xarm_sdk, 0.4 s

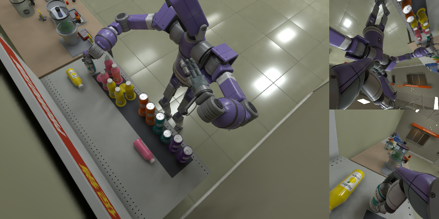R 470 -450 102, 17 -1 -99, -7 -100 0, 50, tips 15 13 125, 21 78 126, 3 79 125, -13 72 122. L 287 181 606, -13 -93 35, 59 21 78, 77, tips 15 -1 125, 21 -92 125, 4 -93 126, -12 -93 122. Base. Camera 691 473 1214, -32 -28 -90, -76 65 7
right.set_servo_cartesian([469.6, -450.0, 101.9, 179.9, -9.9, -3.8])
right.set_gripper_position(446)
right.move_thumb(15.4, 13.5, 124.5)
right.move_index(20.9, 78.4, 125.7)
right.move_middle(3.2, 79.3, 125.1)
right.move_ring(-12.7, 72.3, 121.8)
left.set_servo_cartesian([287.4, 181.0, 606.0, 66.1, 31.4, -20.9])
left.set_gripper_position(679)
left.move_thumb(15.3, -0.9, 124.6)
left.move_index(21.1, -92.5, 125.3)
left.move_middle(3.8, -92.6, 125.7)
left.move_ring(-12.0, -92.7, 121.5)
base.move(0.0, 0.0, 0.0)

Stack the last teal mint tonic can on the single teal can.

right.set_servo_cartesian([470.8, -448.7, 104.2, 179.9, -9.8, -3.8])
right.set_gripper_position(318)
right.move_thumb(17.2, 43.0, 118.0)
right.move_index(20.2, 60.4, 122.1)
right.move_middle(3.9, 67.9, 122.5)
right.move_ring(-12.7, 71.8, 121.7)
left.set_servo_cartesian([287.4, 181.2, 605.8, 66.1, 31.4, -20.9])
left.move_thumb(15.4, -1.1, 124.7)
left.move_index(21.1, -92.3, 125.3)
left.move_middle(3.9, -92.8, 125.7)
left.move_ring(-12.0, -92.9, 121.5)
base.move(0.1, 0.0, 0.0)
